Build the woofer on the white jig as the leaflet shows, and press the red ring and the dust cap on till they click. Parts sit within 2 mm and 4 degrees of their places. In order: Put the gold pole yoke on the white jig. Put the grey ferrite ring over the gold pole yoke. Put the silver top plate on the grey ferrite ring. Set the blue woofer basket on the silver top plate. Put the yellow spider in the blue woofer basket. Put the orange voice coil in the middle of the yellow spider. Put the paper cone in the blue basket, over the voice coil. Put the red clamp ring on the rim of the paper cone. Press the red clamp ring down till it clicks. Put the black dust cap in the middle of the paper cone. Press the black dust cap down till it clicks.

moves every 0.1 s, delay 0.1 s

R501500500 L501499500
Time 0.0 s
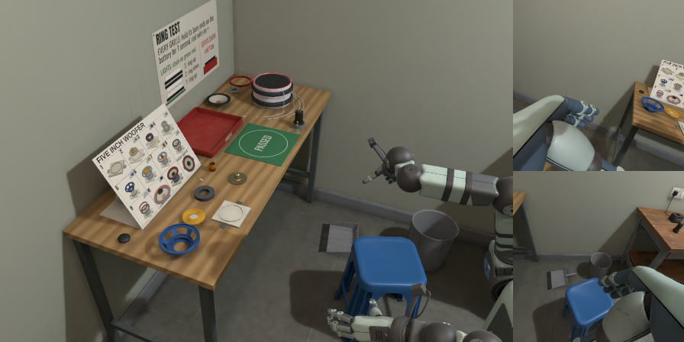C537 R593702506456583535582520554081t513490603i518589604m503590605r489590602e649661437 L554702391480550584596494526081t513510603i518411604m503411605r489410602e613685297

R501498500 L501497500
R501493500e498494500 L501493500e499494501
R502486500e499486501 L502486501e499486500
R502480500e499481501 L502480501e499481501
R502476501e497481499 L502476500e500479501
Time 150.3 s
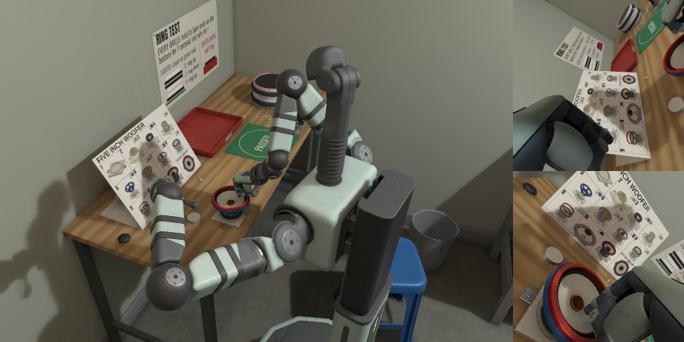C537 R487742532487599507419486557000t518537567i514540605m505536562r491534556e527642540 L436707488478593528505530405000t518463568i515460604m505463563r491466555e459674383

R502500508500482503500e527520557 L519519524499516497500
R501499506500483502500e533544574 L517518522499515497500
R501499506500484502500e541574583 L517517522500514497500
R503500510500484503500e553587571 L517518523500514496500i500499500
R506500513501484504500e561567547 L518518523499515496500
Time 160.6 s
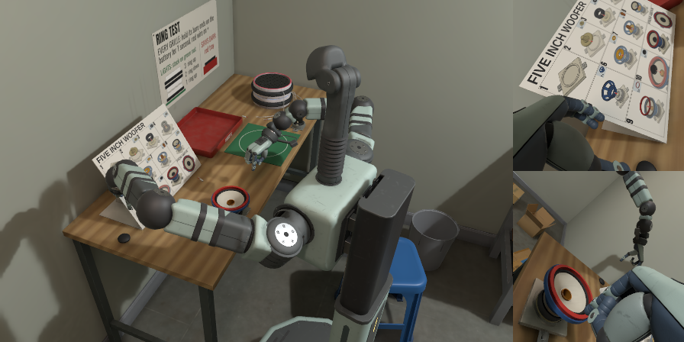C537 R499733559475594478429467437000t518537568i514540605m505536562r491534556e595688587 L394729511501600506551504414056t513495605i520426606m505427605r492466556e445666430

L478537496496486501500
L485545497497491500500e494528517
L493547498499495500500
L498540498
L501528498
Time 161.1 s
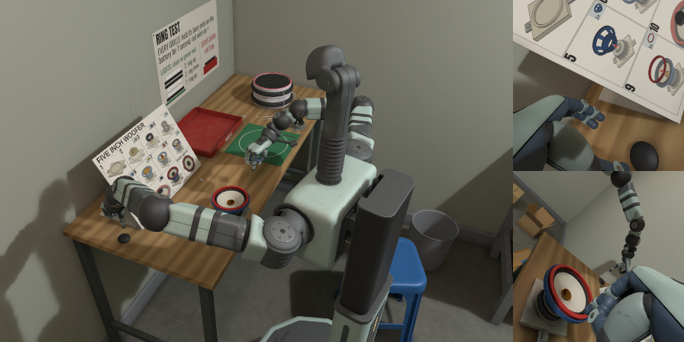C537 R499734559475594478429467437000t518537568i514540605m505536562r491534556e596688587 L385751510501600500567500425056t513495605i520426606m505426605r492466556e442677439

L502515499
hold
hold
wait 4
L501498499
hold
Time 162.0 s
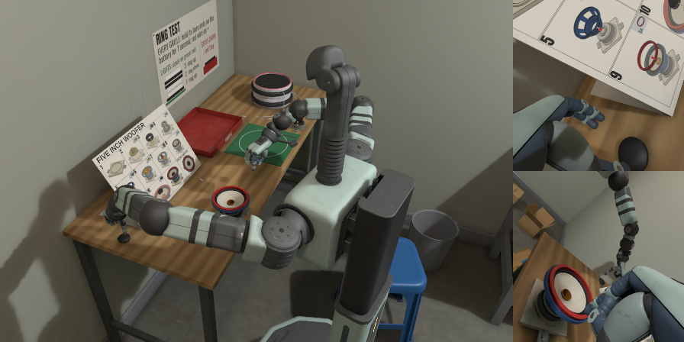C537 R499733559475594478429467437000t518537568i514540605m505536562r491534556e596688587 L385757510500600501566500425056t513495605i520426606m505426605r492466556e441681440

hold
hold
L504505495
L507511491499499500500
L506517492
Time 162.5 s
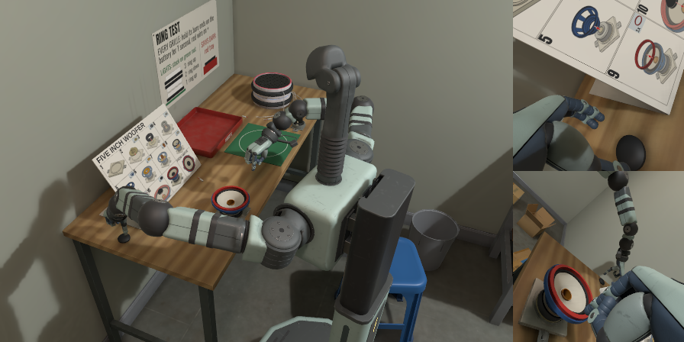C537 R499734559475594478430467437000t518537568i514540605m505536562r491534556e596688587 L386759509500600500567500425056t513495605i520426606m505426605r492466556e441681439

L503520497
L501519499
L500514499
L501507499
hold
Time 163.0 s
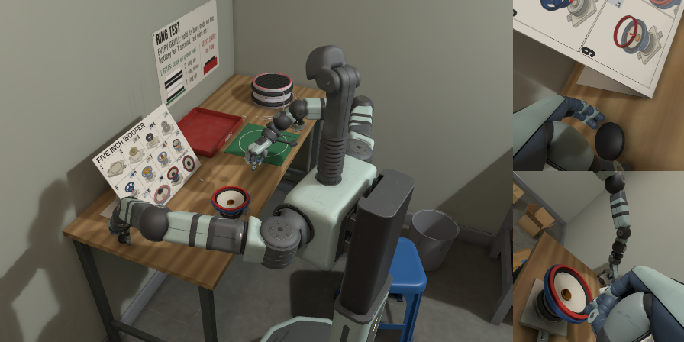C537 R499734559475594478429467437000t518537568i514540605m505536562r491534556e596688587 L387768507500600499567499426056t513495605i520426606m505426605r492466556e441686439

L501499499
hold
Lt500498500i500501500m500502500
Lt500495500i500504500m500505500
hold
Lt500496500i500504500m500505500
Lt500496500i500504500m500505500
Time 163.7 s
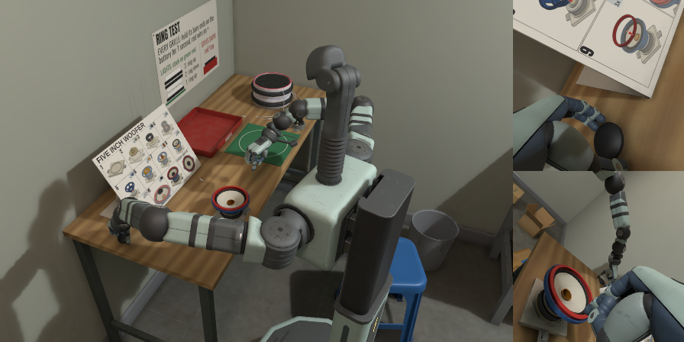C537 R499733559475594478429467437000t518537568i514540605m505536562r491534556e596688587 L387768508500600500567499426048t513491605i520430606m505431605r492466556e441686439

Lt500496500i500504500m500505500
Lt500496500i500505500m500505500
Lt500496500i500505500m500505500
Lt500501500i500506500m501500500
Li500506500m500499500
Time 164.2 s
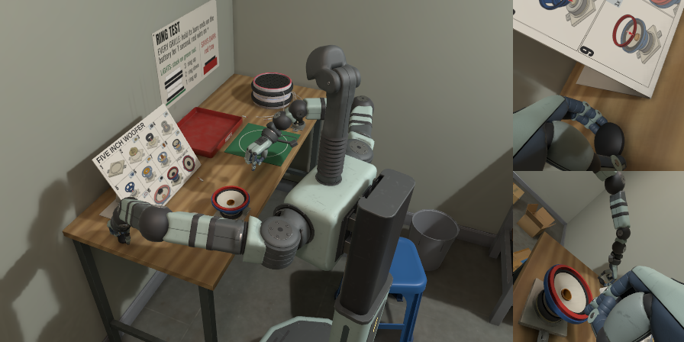C537 R499733559475594478429467437000t518537568i514540605m505536562r491534556e596688587 L387768508500600500567499426038t513487605i520436606m505437606r492466556e441686439

Lt500495499i500502499m500502499
Lt500489499i500502499m499505499r500500498
Lt500491499i500501499m500504499
Lt501494500m500503500r500500497
Lt501493499i499503499
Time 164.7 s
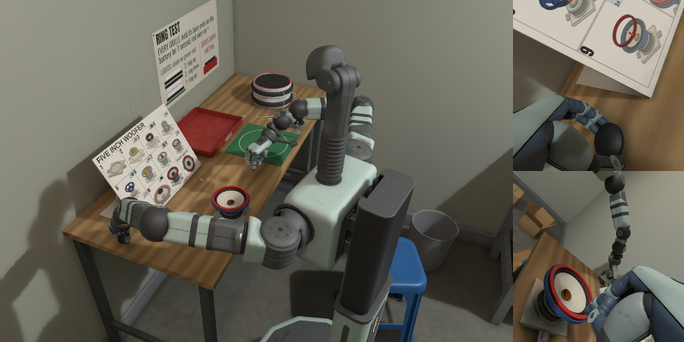C537 R499733559475594478430467437000t518537568i514540605m505536562r491534556e596688587 L387768508500600500567499426037t513487604i520437605m505437605r492466554e441686439

Lt501492499i499504500m500504499r500500498
Lr500500498
L501497499r500500498
L501487499t500492499r500500498
L501474499m500504499r500500498
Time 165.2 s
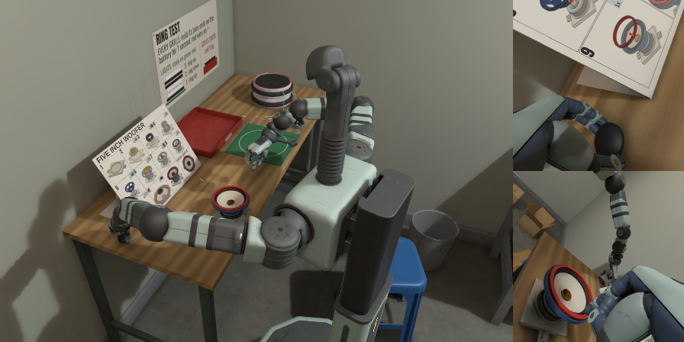C537 R499734559475594478429467437000t518537568i514540605m505536562r491534556e596688587 L387767507500600499567499426037t513487604i520437606m505437605r492466550e441686439

L506461501500501501500
L512454503500502500500t500491499i500505499m500505499r500499498e503477492
L523456507500503500500e504478491
L534464510500504500500e505478494
L543475514500505500500t500490498r500499499e506480498
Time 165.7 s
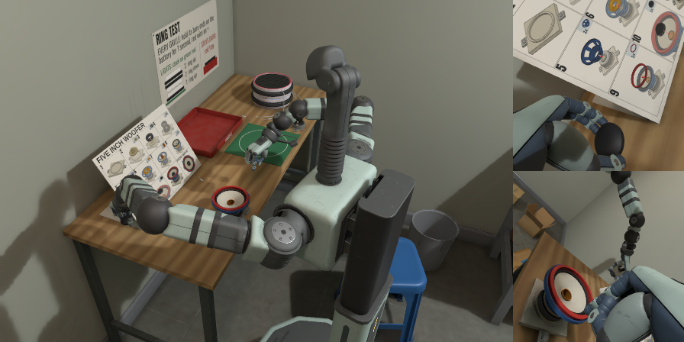C537 R499733559475594478430467437000t518537568i514540605m505536562r491534556e596688587 L395746510500600500564500424037t513487605i520437605m505438605r492465548e442674434

L548486516500506500500
L551494516500507500500
L551498516500507499500t501488498i499505499m500506498r500499500
L551500517500506499500
L551500517500506500500
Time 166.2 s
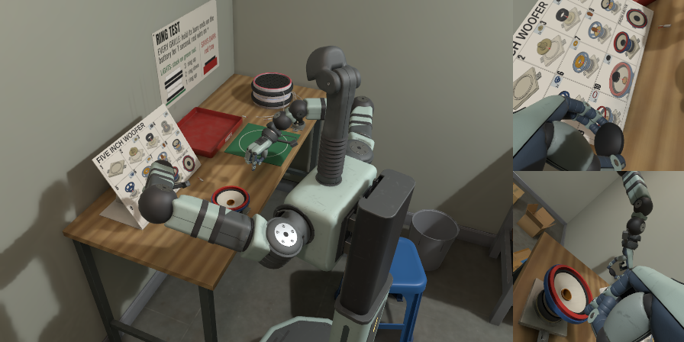C537 R499733559475594478430467437000t518537568i514540605m505536562r491534556e595688587 L421741519500600500555500417036t513486604i520437605m505438605r492464547e445666435

L552499517500507500500
L552499516500507499500e504497519
L551499516501506499500
L551500516501506500500
L551499516500507500500
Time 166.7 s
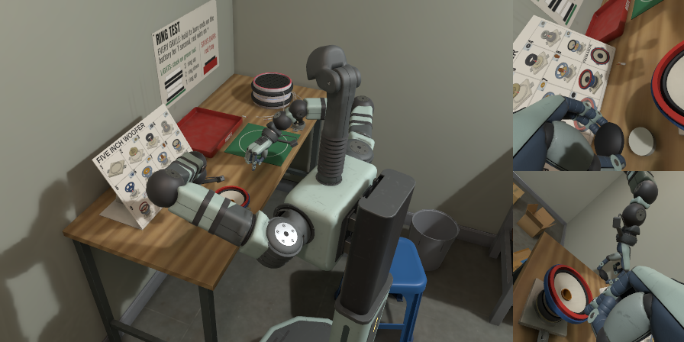C537 R499733559475594478430467437000t518537568i514540605m505536562r491534556e595688587 L449741529500600500545500411036t513486604i520437605m505438605r492463547e448663445

L551499516500507500500
L549499515500506500500
L546500514500506499500e515499529
L534507510500504500500e510506524
L520513505501502500500
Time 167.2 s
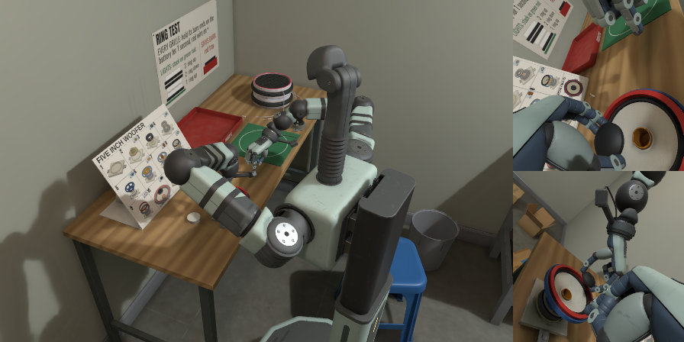C537 R499734559475594478430467437000t518537568i514540605m505536562r491534556e595688587 L475742538500600499534499406036t513486604i520437605m505438605r492463547e456659461

L508509502
L502503499
hold
hold
L499507499500500499500
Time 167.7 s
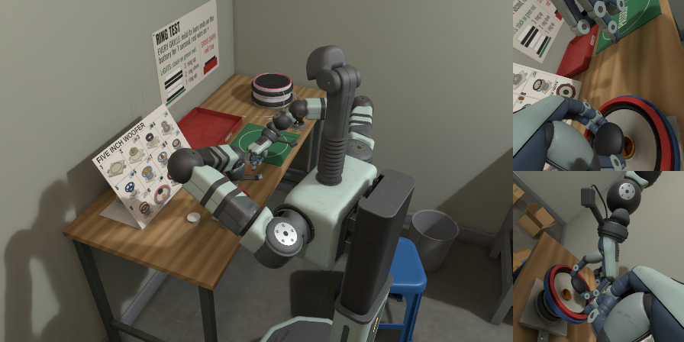C537 R499733559475594478430467437000t518537568i514540605m505536562r491534556e595688587 L478745539500600500533500406036t513486604i520437605m505438605r492463547e457662465

L498514499
L497514499499500499500
L499511499
L500508499
L501506498
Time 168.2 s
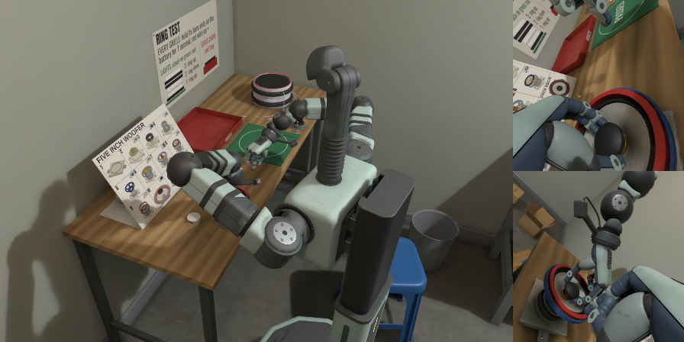C537 R499734559475594478429467437000t518537568i514540605m505536562r491534556e595688587 L478751539501600499533499406036t513486604i520437605m505438605r492463547e456665466

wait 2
L500500499
hold
Lt500492499i500504499m500504499
Lt500497500i500501500m500501500
Lt500501500i500499500m500499500
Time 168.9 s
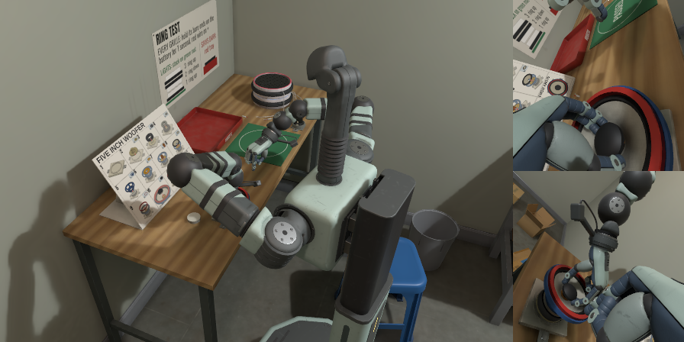C537 R499733559475594478430467437000t518537568i514540605m505536562r491534556e595688587 L478753539501600499533499406036t513487604i520438605m505438605r492463547e456666467

hold
Lt500501500i500499500m500499500
Lt500501500i500498500m500499500
Lt500503500i500496500m500497500
Lt500504500i500496500m500496500
Li500495500
Lt500505500m500497500
L500499498m500497500
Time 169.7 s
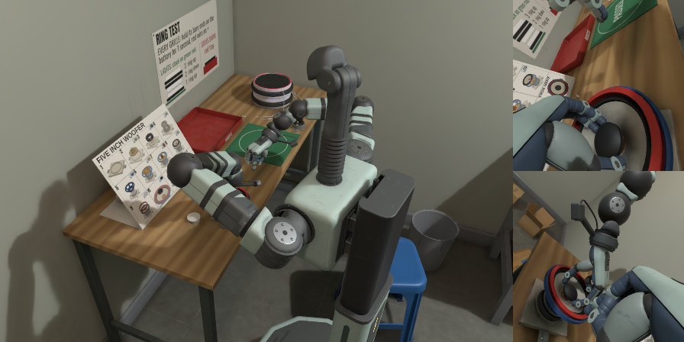C537 R499733559475594478430467437000t518537568i514540605m505536562r491534556e595688587 L478752539501600499533499406041t513488604i520435605m505435605r492463547e456666467

L500490498t500505500i500496501
L498479498501500500500t500505500i500496501
L492470494502500502500t500499500i500499500r500501503
R499500497 L483468488504500504500t500497501i500501500r500501504
R493503491500501500500 L471478481506500506500i500502500r500501504
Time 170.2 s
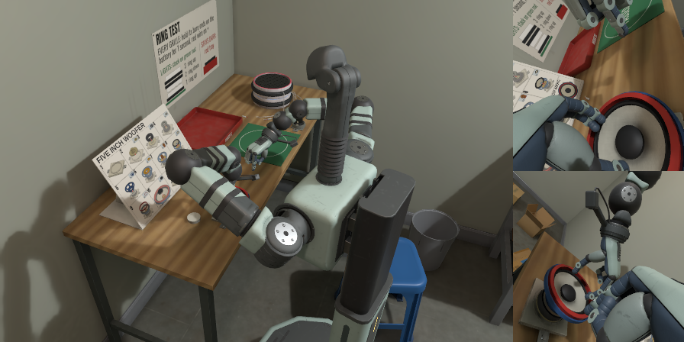C537 R499734559475594478430467437000t518537568i514540605m505536562r491534556e595688587 L475743538499600501533501406048t513492604i520431605m505432605r492464549e456661463

R485507484500502500500 L462489476508500507500t499498500r500501504e480504459
R476511477500504500500 L458494474509500508500r500501504
R471514472500505500500e472506507 L457496473509500509500r500501503
R471515471500506500500 L458495474509500509500r500501502
R473514472500506500500 L460495475509500509500
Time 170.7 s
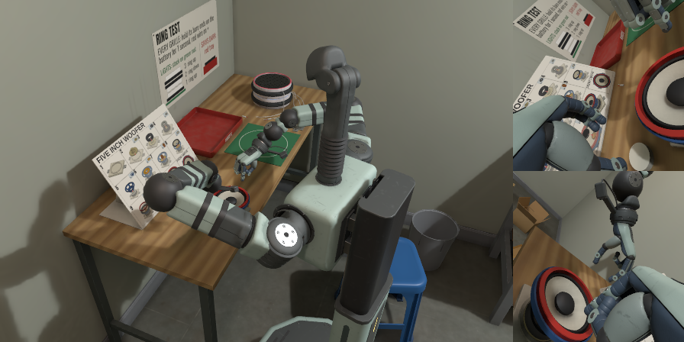C537 R487740548474594479426467442000t518537568i514540605m505536562r491534556e586689589 L453738526485597516531521407045t512490604i520432606m505432605r492466555e447662440

R477512476500504500500 L461495475509500508500
R483509482500503500500 L464497476508500508500
R491504490 L470497481506500507500
L479498486504500505500
L490498493
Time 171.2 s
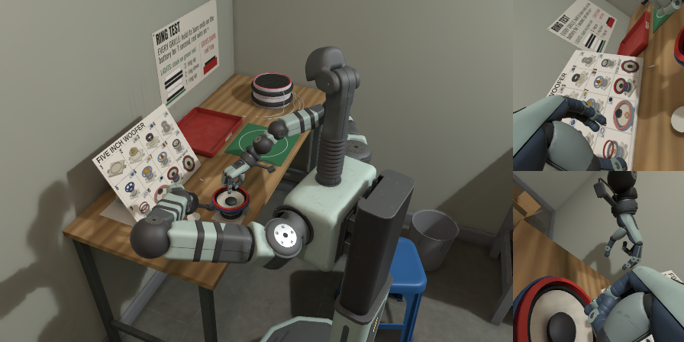C537 R478744539474595481422467446000t518537568i514540605m505536562r491534556e572691590 L434735514471591530527538411045t512490604i520432606m505432605r492466555e444672414

L498499498501500501500
hold
hold
hold
hold
R501499500
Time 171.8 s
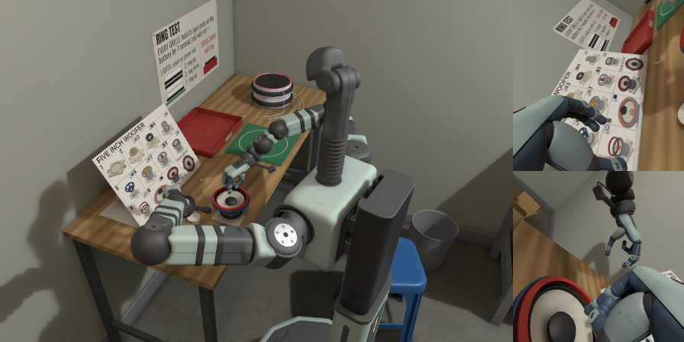C537 R478744539473594481422467447000t518537568i514540605m505536562r491534556e572691590 L432735513470590531527539412045t512490604i520432606m505432605r492466555e445674411

L502499501
R501500500
R501500500 L501500500
hold
hold
R501508501501501501500
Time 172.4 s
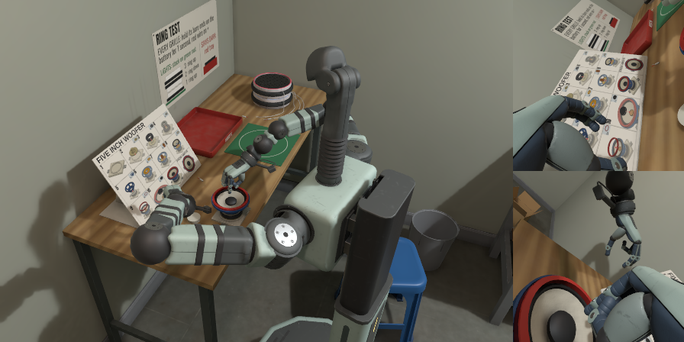C537 R478744540473594481422467447000t518537568i514540605m505536562r491534556e572691590 L432735514470590531527539412045t512490604i520432606m505432605r492466555e445674411

R501516502 L501499499
R501516501
R501511500
hold
R501501499
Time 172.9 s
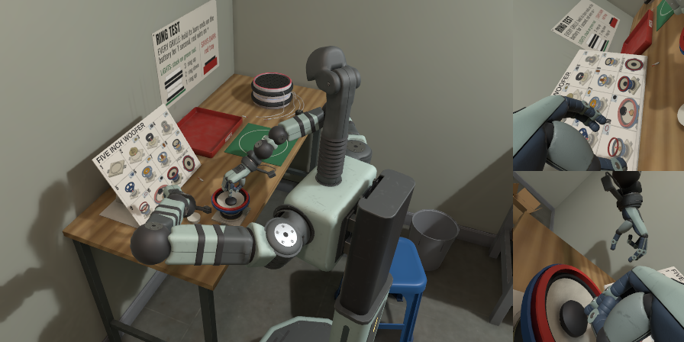C537 R478751540472594482422467447000t518537568i514540605m505536562r491534556e572694590 L432735514470590531527539412045t512490604i520432606m505432605r492466555e445674411

hold
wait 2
R501502500
R501505500
R501506500
R501509500
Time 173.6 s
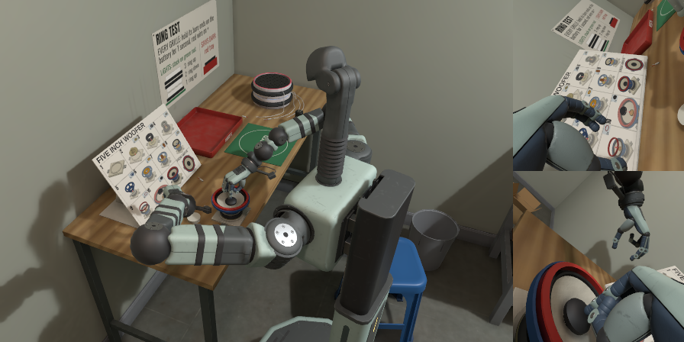C537 R478752540472594482422467447000t518537568i514540604m505536562r491534556e572694590 L432735514470590531527539412045t512490604i520432606m505432605r492466555e445674411

R501511500i500501500
R502513500
R502514500i500502501
R502514500i500501500
R502515500
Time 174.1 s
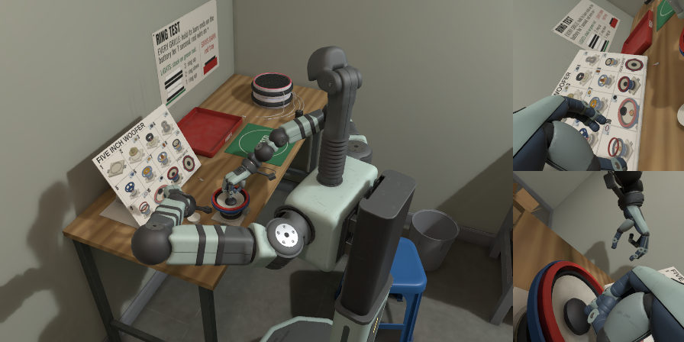C537 R478752540470594481423465447000t518537568i515539604m505536562r491534556e572695590 L433735513470590531527540412045t512490604i520432606m505432605r492466555e444674411

Ri499502501
hold
hold
R501503500500500499500
R502505500501500498500i499503501
R501503499
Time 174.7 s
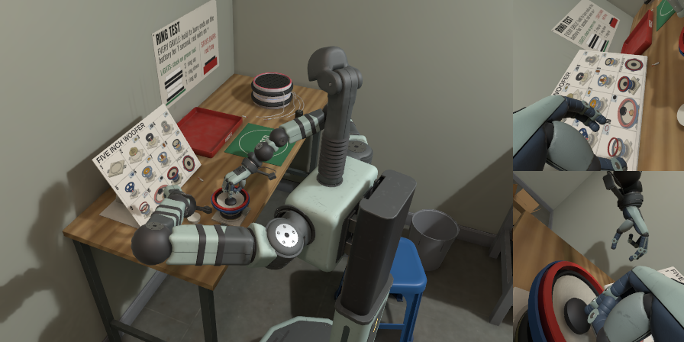C537 R478752540471594481423465447000t518537568i514540605m505536562r491534556e572695590 L432735514470590531527539412045t512490604i520432606m505432605r492466555e444674411

R502499500i500502500
R502495499
R501491499
R502484500i500499500
R504478502i500500501
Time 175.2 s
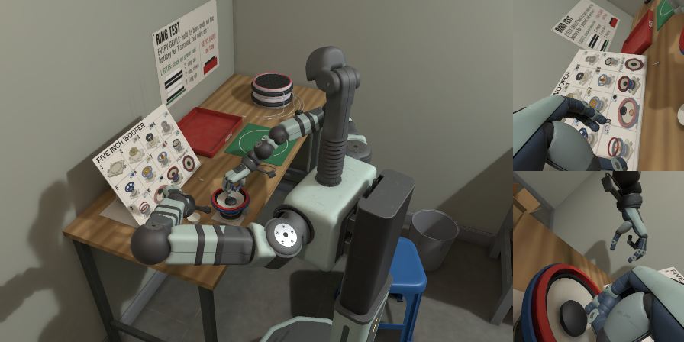C537 R478749540472594482422467447000t518537568i514541604m505536562r491534556e572693590 L432735514470590531527539412045t512490604i520432606m505432605r492466555e445674411

R514476508i500499500
R525476515
R533479521
R536481524
R535483523
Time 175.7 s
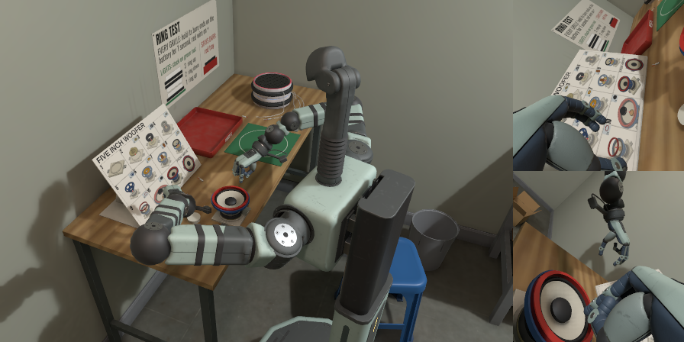C537 R490737548472594482422466447000t518537568i515539604m505536562r491534556e586688589 L432735514470590531527539412045t512490604i520432606m505432605r492466555e445674411

R532485520
R526488516
R519491512
R510495506
R503498502
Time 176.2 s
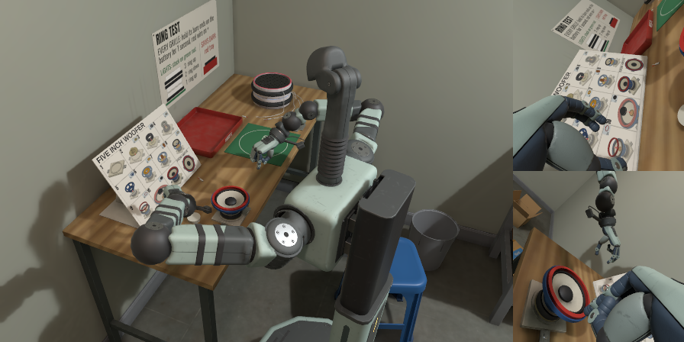C537 R504730558471594482422466447000t518537568i515539604m505536562r491534556e604689584 L433735514470590531527539412045t512490604i520432606m505432605r492466555e445674411

hold
hold
hold
Rt499501507i499509503m500500504
Rt498495523i498525504m499504519
Rt496475535i502539502m499519535
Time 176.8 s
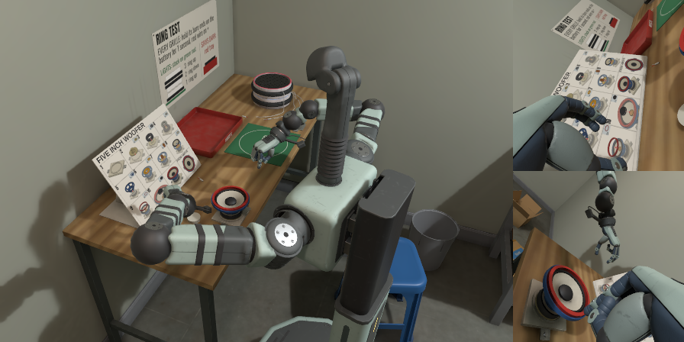C537 R504730558472594482422466447000t518537569i515540605m505536563r491534556e604689584 L433735514470590531527539412045t512490604i520432606m505432605r492466555e445674411

Rt496455527i504537499m500546536
Ri506530496m501548522
Rt499476501
Rt499490499m501514500
hold
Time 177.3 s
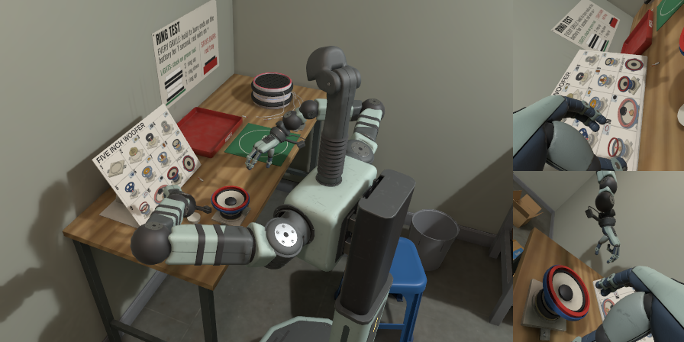C537 R504730558472594482422466447079t513494604i519586605m505585606r491534556e604689584 L432735514470590531527539412045t512490604i520432606m505432605r492466555e445674411

hold
Rt500499500m500501500
hold
hold
hold
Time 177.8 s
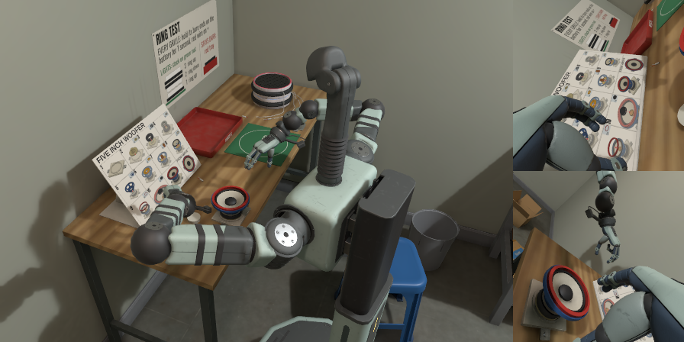C537 R504730558472594482422466447081t512489603i520589604m506589605r491534556e604689584 L432735514470590531527539412045t512490604i520432606m505432605r492466555e445674411

hold
hold
hold
hold
hold
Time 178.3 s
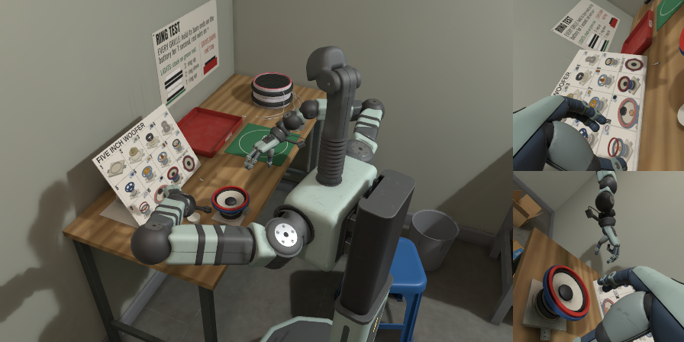C537 R504730558472594482422466447081t512489603i520589604m506590605r491534556e604689584 L432735514470590531527539412045t512490604i520432606m505432605r492466555e445674411

done
